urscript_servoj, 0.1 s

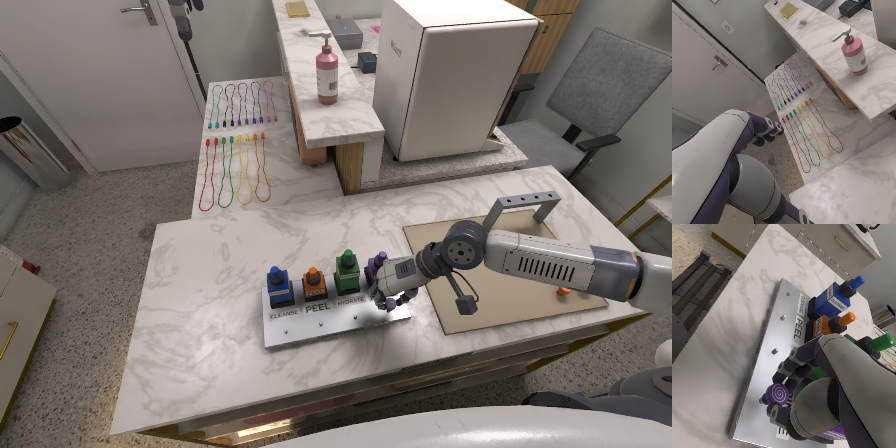R joints 35 65 -67 117 81 -45 -41, 375 -194 69, 0 -1 -100, 17 99 -1, 18, tips 15 30 124, 23 64 125, 6 62 125, -10 43 56, -22 41 51. L joints 106 20 -65 78 66 -102 51, 619 80 560, 0 0 -100, -100 0 0, 96, tips 15 12 123, 21 -106 124, 4 -106 125, -13 -107 122, -28 -104 102. Torso joints 802. Base. Camera 124 -16 688, 62 -13 -77, -20 -98 0
servoj([0.6066, 1.1381, -1.1617, 2.0438, 1.4203, -0.7883, -0.7155]) # right
rq_move(208) # right
set_thumb([0.015, 0.030, 0.124]) # right
set_index([0.023, 0.064, 0.125]) # right
set_middle([0.006, 0.062, 0.125]) # right
set_ring([-0.010, 0.043, 0.056]) # right
set_little([-0.022, 0.041, 0.051]) # right
servoj([1.8474, 0.3572, -1.1278, 1.3623, 1.1604, -1.7820, 0.8837]) # left
rq_move(0) # left
set_thumb([0.015, 0.012, 0.123]) # left
set_index([0.021, -0.106, 0.124]) # left
set_middle([0.004, -0.106, 0.125]) # left
set_ring([-0.013, -0.107, 0.122]) # left
set_little([-0.028, -0.104, 0.102]) # left
set_torso([0.802])
set_base([0.000, 0.000, 0.0000])

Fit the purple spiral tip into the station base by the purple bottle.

servoj([0.6066, 1.1387, -1.1611, 2.0432, 1.4226, -0.7877, -0.7182]) # right
rq_move(248) # right
set_thumb([0.016, 0.047, 0.118]) # right
set_index([0.022, 0.055, 0.122]) # right
set_middle([0.005, 0.055, 0.122]) # right
set_ring([-0.010, 0.044, 0.056]) # right
set_little([-0.021, 0.041, 0.051]) # right
set_base([0.000, 0.000, 0.0001])
